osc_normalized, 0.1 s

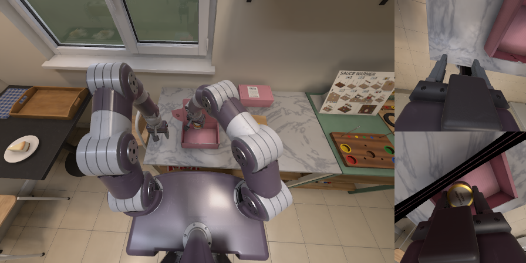R 490 13 131, 22 -9 -97, -35 -93 1, 56. L 383 217 156, -1 0 -100, 1 -100 0, 60. Base. Camera 10 3 860, 50 1 -86, 3 -100 0

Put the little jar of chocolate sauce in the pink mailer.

[0.001, 0.001, -0.109, 0.000, 0.000, 0.000, -0.09, 0.000, 0.000, 0.000, 0.000, 0.000, 0.000, -0.29, 0.000, 0.000, 0.000]
